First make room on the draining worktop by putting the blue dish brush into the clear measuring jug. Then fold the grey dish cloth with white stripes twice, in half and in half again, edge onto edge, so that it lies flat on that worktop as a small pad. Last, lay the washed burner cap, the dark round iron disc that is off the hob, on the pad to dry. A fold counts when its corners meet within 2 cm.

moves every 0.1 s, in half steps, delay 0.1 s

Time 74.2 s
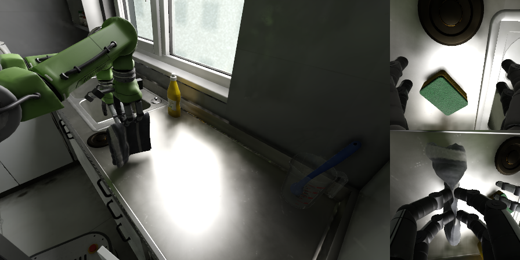C536 R450583377491599508430488570000t518490646i518506647m482508648r482492647e422532304 L420609419500600500433500574126t518572647i518428646m482428646r482572646e366537364

R513508482503500504500
R530516466507500508500
R543526454509500509500
R548532448510500512500
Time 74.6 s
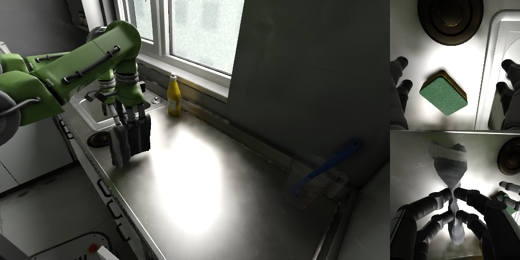C536 R454585374487599511430483570000t518490646i518506647m482508648r482492647e424535300 L420609419500600500433500574126t518572647i518428646m482428646r482572646e366537364

R551538445508500511500
R551542447507500508500
R547548450506500505500
R546552451505500504500 L498498499
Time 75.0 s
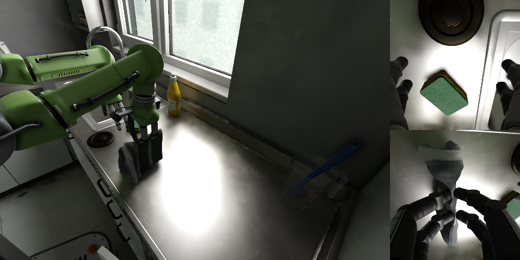C536 R465594363480597516432475569000t518490646i518506647m482508648r482492647e427538294 L420609419500600500433500574126t518572647i518428646m482428646r482572646e366537364

R543554452505500504500
R543554452505500504500
R539556457505500504500
R537556460505500504500
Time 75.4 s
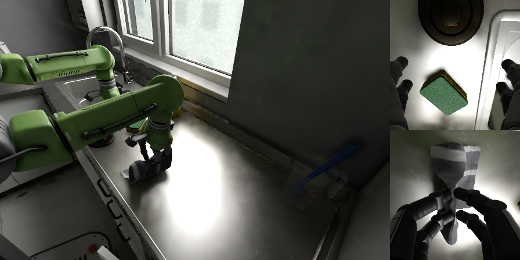C536 R473604355477595519433470568000t518490646i518506647m482508648r482492647e430540291 L420609419500600500433500574126t518572647i518428646m482428646r482572646e366537364

R534554463505500504500
R532550467505500504500e524510496
R527542471
R521532475
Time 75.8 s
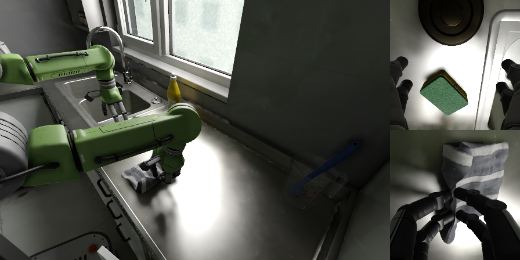C536 R480615347473594522434465566000t518490646i518506647m482508648r482492647e435541290 L420609419500600500433500574126t518572647i518428646m482428646r482572646e366537364

R512516486
hold
hold
R498498499
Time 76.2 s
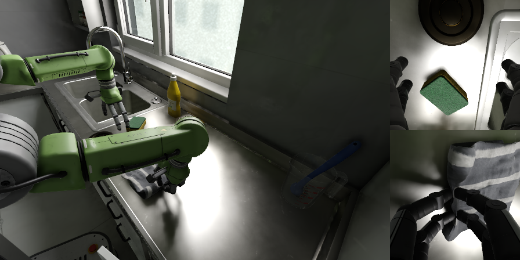C536 R483620344473593523434465566000t518490646i518506647m482508648r482492647e437542290 L420609419500600500433500574126t518572647i518428646m482428646r482572646e366538363

Rr500519491
Rt500506497i500490494m500488493r500511494
Rt500495499i500506498m500504497r500496498
Rt500487500i500517499m500515499r500485499
Rt500485501i500519500m500517500r500483500
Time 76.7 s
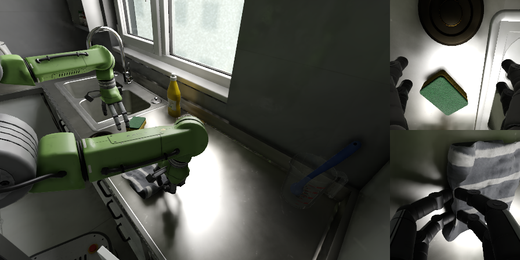C536 R483620344473594523434465566001t518490645i518507646m482509646r482492646e437542290 L420609419500600500433500574126t518572647i518428646m482428646r482572646e366538363

Rt500491501i500513501m500513501r500487501
Rm500505501r500495501
Rm500501500
hold
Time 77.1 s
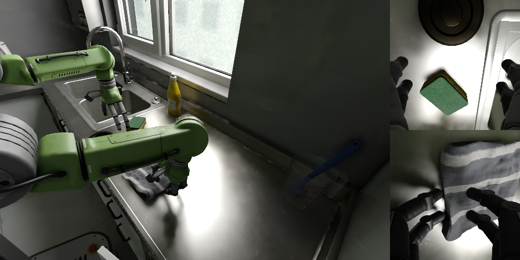C536 R483620344473594523434465566032t518476647i518524646m482524646r482476647e437542290 L420609419500600500433500574126t518572647i518428646m482428646r482572646e366538363

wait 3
R502482496496500494500t500495500i500506500m500506500r500494500 L504500493499506497500
R504462491495500488500t500489500i500512500m500511500r500489500 L512500486498516495500
R503448484492498485500t500484500i500516500m500516500r500484500 L519500476495528493500
R498446477491494482500t500483500i500518500m500518500r500482500 L524500469494536490500
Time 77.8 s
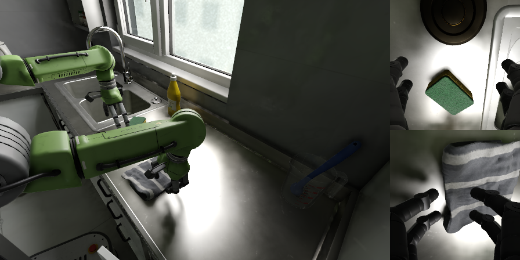C536 R484615343478595520432470567048t518468647i518532647m482531647r482469647e435542289 L422609417502600499439502579126t518572647i518428646m482428646r482572646e366538363

R492456467493484483500t500483500i500518500m500518500r500482500 L529502463493544488500
R484468456495474484500t500483500i500518500m500518500r500482500 L534502459492548485500
R478478449495470487500t500483500i500518500m500518500r500482500 L535502457493550483500
R476482448495468488500t500485500i500518499m500518499r500482499 L535502457493552483500
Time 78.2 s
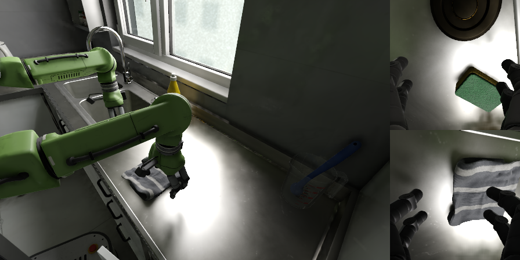C536 R482606334489599513419483557098t518443647i518557647m482557647r482443647e425543283 L429610408511599491472512595126t518572647i518428646m482428646r482572646e365539362

R476482448494468490500t500486499i500515499m500515499r500485499 L533502456495552482500
R475480450492466489500t500492500 L533502456496550480500
R475480450492466489500t500495500 L527508453497550479500
R475482450494468490500 L526510452497550479500
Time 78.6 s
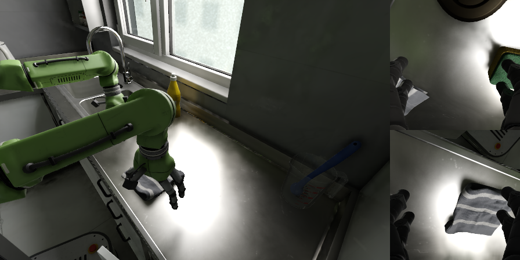C536 R478603325494600507408491539126t518429647i518571646m482571646r482429646e419543279 L436611400518597483505516599126t518572647i518428646m482428646r482572646e365540362

R477482451494470490500 L522512451498548477500
R478484454493470492500 L524512452499548475500
R483486463492476494500 L522518451502548474500
R488492474495484496500 L521518452503546475500
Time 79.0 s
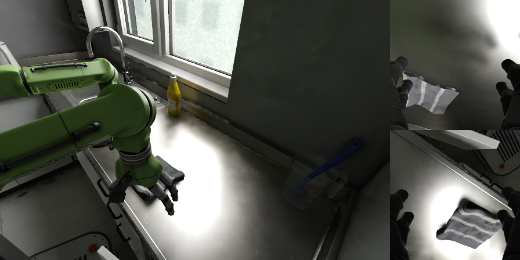C536 R474599315500600502402499518126t518428647i518572646m482572646r482428646e410541273 L441614390526593475542513590126t518572647i518428646m482428646r482572646e364542360

R495496488 L517518457502542477500
R495498496498498499500 L514516462502534479500
L510512471501526485500
L507506481501518489500
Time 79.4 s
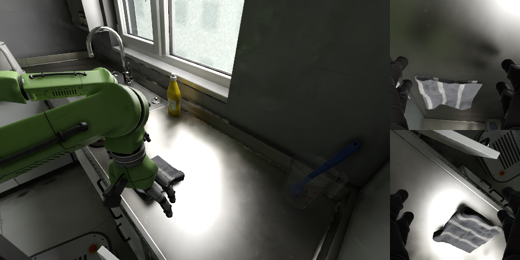C536 R473599313501600500401501513126t518428647i518572646m482572646r482428646e407541271 L445617381532589468566503575126t518572647i518428646m482428646r482572646e362545359

L503502490
hold
hold
hold
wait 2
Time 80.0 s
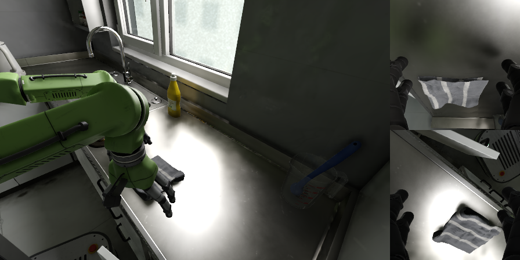C536 R473599313501600500401501513126t518428647i518572646m482572646r482428646e407541271 L446618379533588467570500571126t518572647i518428646m482428646r482572646e362546359

L497500501
hold
hold
L498498499
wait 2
R502504510500506500500t501506500i500493501m500493501r500506500
R506508521500514500500t501512500i500487501m500487501r500512500
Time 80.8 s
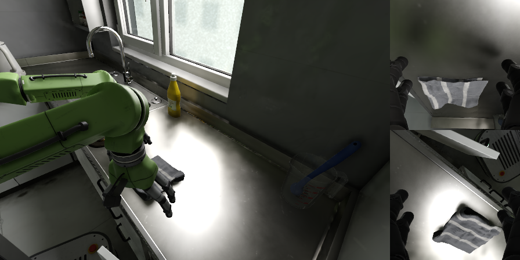C536 R473599313501600500401501513126t518428647i518572646m482571646r482429646e408541272 L446618379533588467570500571126t518572647i518428646m482428646r482572646e362546359

R509512531500522500500t500511500i500487500m500487500r500512500
R512512539502528501500t500508500i500489500m500489500r500512500
R513514542502530501500t500505500i500489500m500489500r500512500
R513514542501530498500t500505500i500488500m500488500r500512500
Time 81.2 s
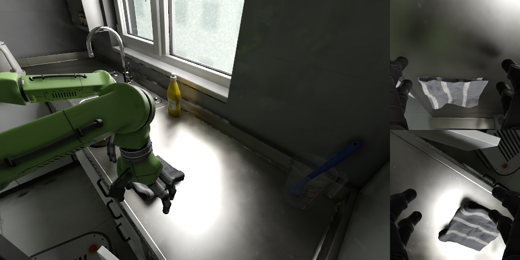C536 R475602320500600500405500530099t519442647i518556647m482556647r482444647e413543276 L446618379533588467570500571126t518572647i518428646m482428646r482572646e362546359

R513516542501530498500t500506500i500489500m500488500r500512500
R511516541500530500500t500508500i500489500m500488500r500512500
R513514542500530500500t500509500i500488500m500488500r500512500
R513514542501530498500t500509500i500488500m500488500r500512500
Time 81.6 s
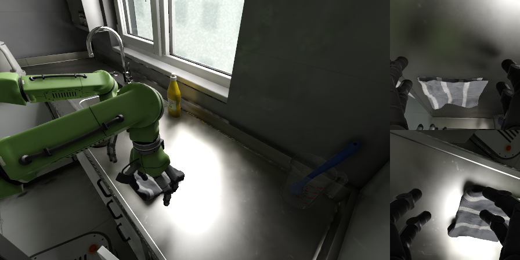C536 R478605328501600499412501548079t519449647i518544647m482543647r482457647e417543280 L446618379533588467570500571126t518572647i518428646m482428646r482572646e362546359

R513516542503530499500t500509500i500488500m500488500r500512500
R512514539503528499500t500509500i500488500m500488500r500512500
R509510531500524500500t500511500i500495500m500495500r500505500
R505508522500516500500t500512500i500494500m500494500r500505500
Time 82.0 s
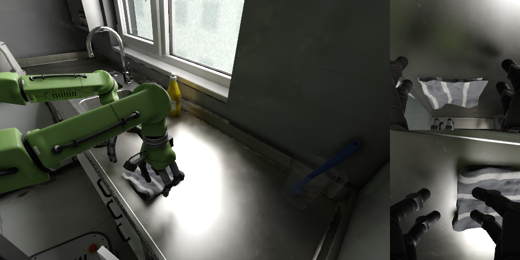C536 R481608337501600500424501565053t519460647i518529647m482529647r482471647e423544285 L446618379533588467570500571126t518572647i518428646m482428646r482572646e362546359

R501504512503508499500t500513500m500497500r500503500
Rt500504499i500491498m500491498r500509498
R499498497t500514495i500476492m500477492r500524492
R499498497500500500500t500505499i500496499m500496499r500504499
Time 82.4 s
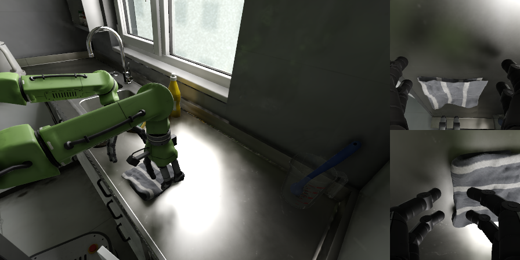C536 R482609340501600500430501571033t519474647i518523646m482522646r482477646e424544288 L446618379533588467570500571126t518572647i518428646m482428646r482572646e362546359

Rt500501501i500507502m500508502r500492502
R500502500t500496502m500513504r500487504
R503518508505500504500
R508538515509500509500
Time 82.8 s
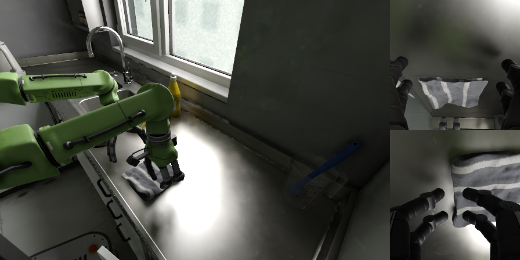C536 R482610340501600500430500571028t519478646i518521646m482521646r482479646e425544288 L446618379533588467570500571126t518572647i518428646m482428646r482572646e362546359

R509552518511500510500
R508554515509500509500
R503544508506500505500
R501530503
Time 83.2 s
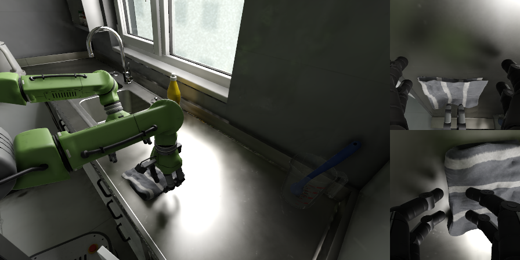C536 R483619344494600506430492571029t519477646i518522646m482523647r482477646e429545290 L446618379533588467570500571126t518572647i518428646m482428646r482572646e362546359

R499516497
R498504499
hold
hold
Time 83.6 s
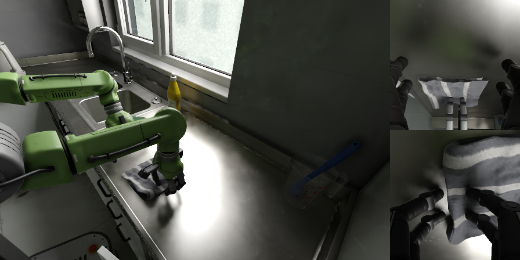C536 R484623344494600507430491571029t518478646i518522646m482523647r482478646e430545291 L445618379534588467570500571126t518572647i518428646m482428646r482572646e362546359

R499504497t500501500i500498500m500497500r500502500
Rt500504500i500496500m500495500r500504500
R496506498i500496500
Rt500503501i500496500m500495500r500504500
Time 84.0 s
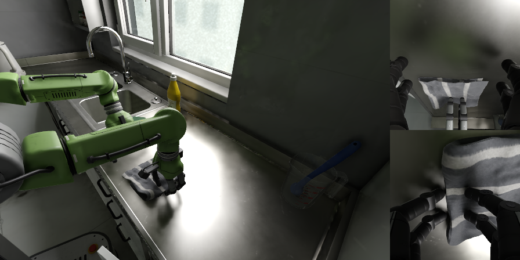C536 R484623344494600507430491571024t519480646i518520646m482520647r482480646e430545291 L446618379533588467570500571126t518572647i518428646m482428646r482572646e362546359

Rt500503501i500496500m500495500r500504500
Rt500504500i500496500m500495500r500504500
Rt500504500i500495500m500495500r500504500
Rt500504500i500495500m500495500r500504500
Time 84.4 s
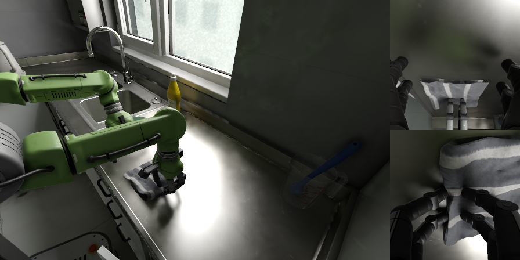C536 R484623344494600507430491571016t519484646i518516646m482515646r482484646e430545291 L446618379533588467570500571126t518572647i518428646m482428646r482572646e362546359

R497504496t500504500i500495500m500496500r500504500
Rt500504500i500495500m500495500r500504500
Rt500504500i500495500r500504500
Rt500504500i500494500m500495500r500505500
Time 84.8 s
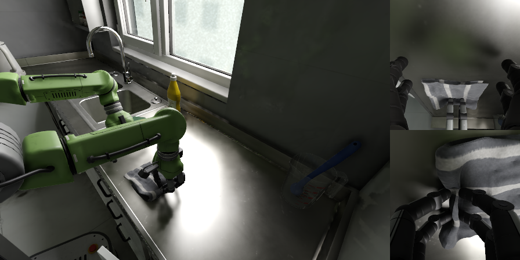C536 R484623344493600507430490571008t519488646i518512647m482510646r482488646e430545291 L446618379534588467570500571126t518572647i518428646m482428646r482572646e362546359

Rt500505500i500494500m500495500r500505500
Rt500505500i500494500m500495500r500505500
Rt500505499i500498499m500499499r500506499
Rt500507499m500499499r500507499
Rt500502499r500508499
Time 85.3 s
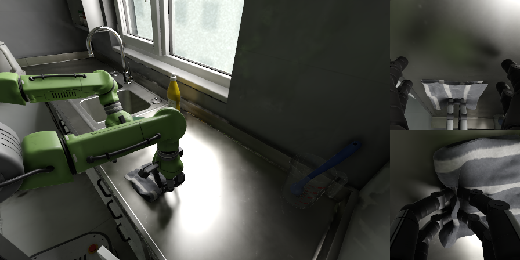C536 R484623344494600507430490571003t519492647i518510648m482509648r482491648e430545291 L445618379534588467570500571126t518572647i518428646m482428646r482572646e362546359

Rr500508499
Rt500504498i500494498m500495498r500506497
Rt500509496i500488495m500488495r500512493
Rt500513494i500482492m500482492r500517490
R494490499t500514494i500481491m500481491r500519490
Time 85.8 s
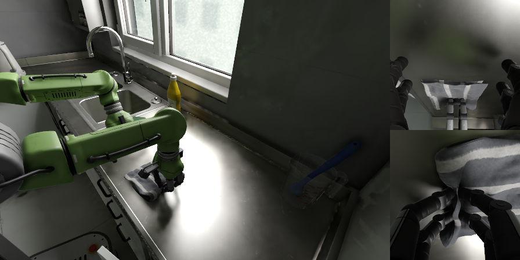C536 R484623344494600507430490571001t519493647i518511647m482510647r482494647e430545291 L446618379533588467570500571126t518572647i518428646m482428646r482572646e362546359

R491472500
R488452507
R483440512
R478434518
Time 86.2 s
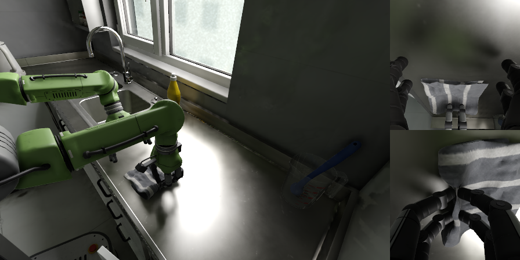C536 R482617345494600507430490571001t519494647i518511647m482510647r482494647e429545290 L446618379533588467570500571126t518572647i518428646m482428646r482572646e362546359

R472432524
R468432529
R468434529
R466434528
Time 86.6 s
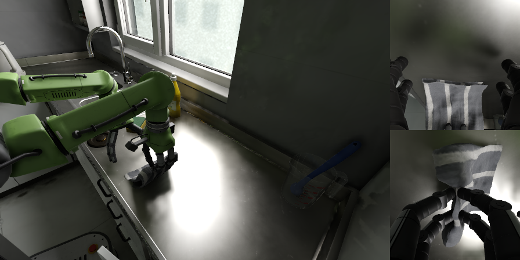C536 R476603351494600507430491571001t519494647i518511647m482510647r482494647e426542291 L446618379533588467570500571126t518572647i518428646m482428646r482572646e362546359

R466434528
R466434528500500500500
R466438528498500499500
R467438526e497470519 Le502502501
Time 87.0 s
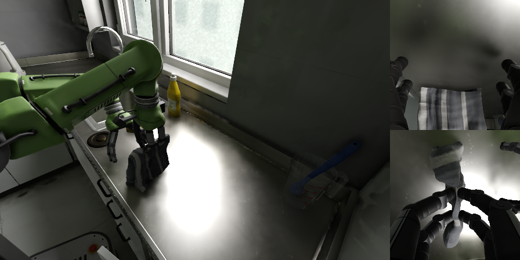C536 R470589357494600507430491571001t519494647i518511647m482510647r482494647e425539293 L446618379533588467570500571126t518572647i518428646m482428646r482572646e362546359

R468440524496500498500
R472448522
R478458518498500499500
R486474511
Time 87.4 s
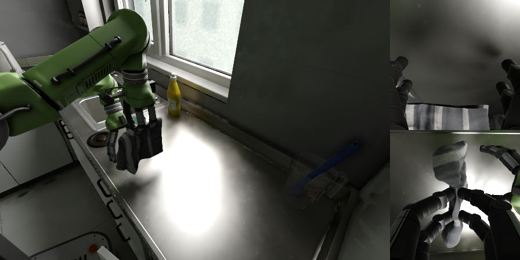C536 R464578362496600505430493571001t519494647i518511647m482510647r482494647e424534297 L446618379533588467570500571126t518572647i518428646m482428646r482572646e362546359

R494488504
hold
hold
hold
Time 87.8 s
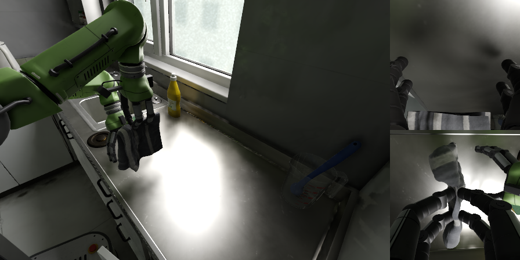C536 R463576363496600505430494571001t519494647i518511647m482510647r482494647e424532298 L446618379533588467570500571126t518572647i518428646m482428646r482572646e362546359

hold
hold
hold
hold
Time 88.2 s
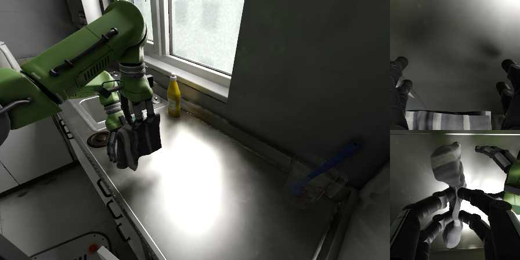C536 R463576363496600505430494571001t519494647i518511647m482510647r482494647e424532298 L446618379533588467570500571126t518572647i518428646m482428646r482572646e362546359

hold
hold
hold
hold
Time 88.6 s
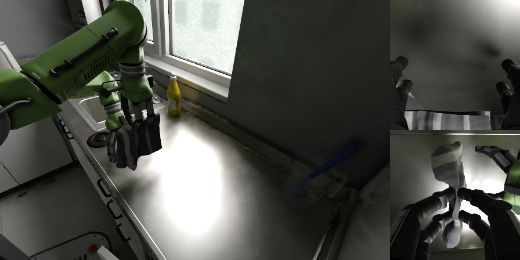C536 R463576363496600505430494571001t519494647i518511647m482510647r482494647e424532298 L446618379533588467570500571126t518572647i518428646m482428646r482572646e362546359

hold
hold
hold
hold
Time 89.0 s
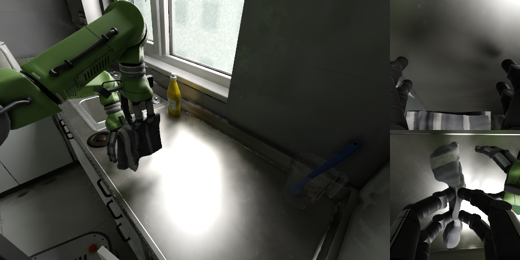C536 R463576363496600505430494571001t519494647i518511647m482510647r482494647e424532298 L446618379533588467570500571126t518572647i518428646m482428646r482572646e362546359

hold
hold
hold
hold
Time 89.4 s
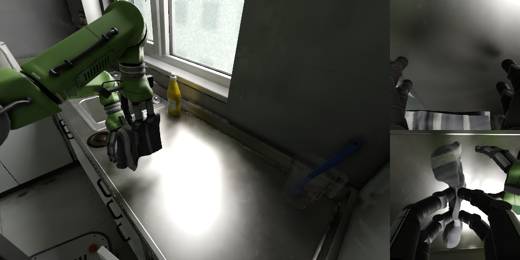C536 R463576363496600505430494571001t519494647i518511647m482510647r482494647e424532298 L446618379533588467570500571126t518572647i518428646m482428646r482572646e362546359

hold
hold
hold
hold
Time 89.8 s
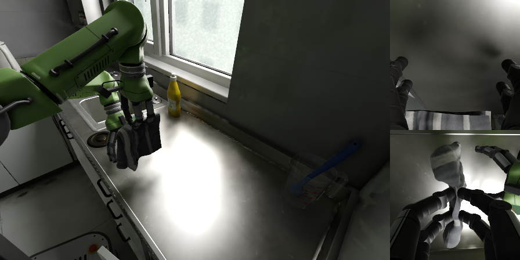C536 R463576363496600505430494571001t519494647i518511647m482510647r482494647e424532298 L446618379533588467570500571126t518572647i518428646m482428646r482572646e362546359

hold
hold
hold
hold
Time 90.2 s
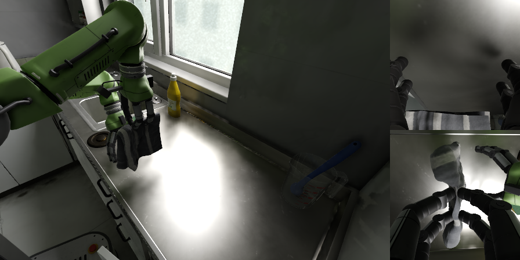C536 R463576363496600505430494571001t519494647i518511647m482510647r482494647e424532298 L446618379533588467570500571126t518572647i518428646m482428646r482572646e362546359

hold
hold
hold
hold
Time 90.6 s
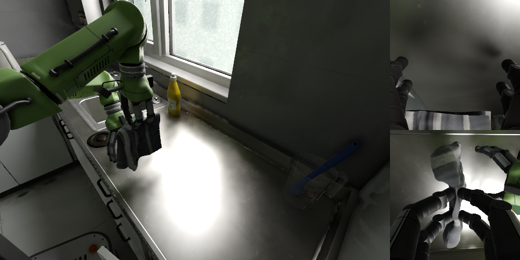C536 R463576363496600505430494571001t519494647i518511647m482510647r482494647e424532298 L446618379533588467570500571126t518572647i518428646m482428646r482572646e362546359

hold
hold
hold
R505498498499508497500 L500498500
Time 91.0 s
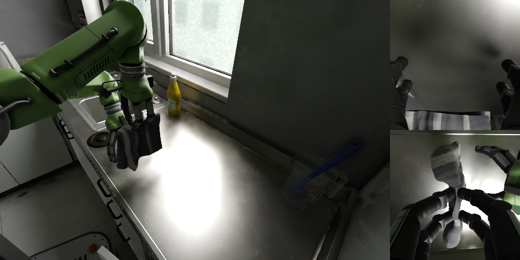C536 R463576363496600505430494571001t519494647i518511647m482510647r482494647e424532298 L446618379533588467570500571126t518572647i518428646m482428646r482572646e362546359

R514498498499516497500 L503498504
R523498498499524497500 L504500506
R529498496501528498500 L505500507
R530498497501532498500 L505498507
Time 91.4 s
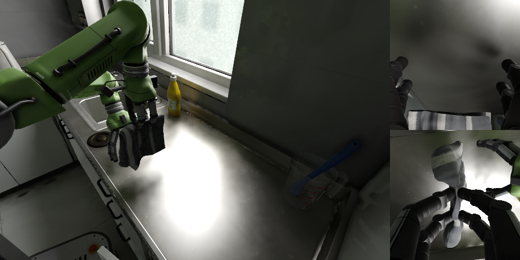C536 R466575363498600505439495579001t519494647i518511647m482510647r482494647e425532299 L446618380533588466570500571126t518572647i518428646m482428646r482572646e363546359

R530500497499532497500 L505498507
R530498497499532497500 L505498507
R530498497499532497500 L505500507
R530498497500532496500 L505498507
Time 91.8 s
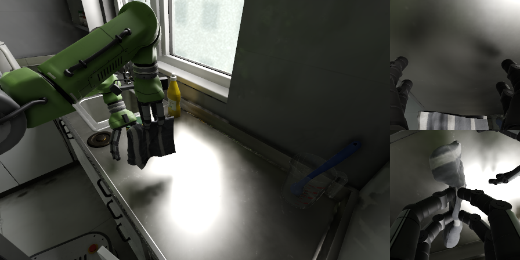C536 R473576363500600504459496591001t518494647i518511647m482510647r482494647e428533300 L448618382533588467570500571126t518572647i518428646m482428646r482572646e364546360

R530498499500532496500 L505498507
R529500501501532498500 L505498507
R530498503503532499500 L505500507
R528498507503532499500 L507498508
